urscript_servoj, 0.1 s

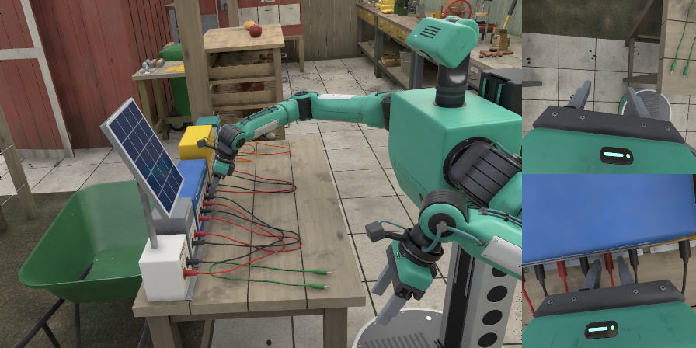R joints 80 53 -83 95 64 -74 52, 706 -338 910, 42 -6 -90, -13 -99 1, 30. L joints 129 105 -107 135 90 -87 17, 396 449 1034, 41 -10 -91, -25 -97 0, 66. Torso joints 585. Base. Camera 647 1037 1610, -8 -90 -44, -99 12 -8
servoj([1.4044, 0.9192, -1.4543, 1.6509, 1.1184, -1.2845, 0.9123]) # right
rq_move(185) # right
servoj([2.2529, 1.8283, -1.8756, 2.3548, 1.5737, -1.5207, 0.3044]) # left
rq_move(101) # left
set_torso([0.585])
set_base([0.000, 0.000, 0.0000])

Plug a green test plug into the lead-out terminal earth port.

servoj([1.4103, 0.9241, -1.4507, 1.6728, 1.1196, -1.2998, 0.9249]) # right
set_base([0.000, 0.000, 0.0004])
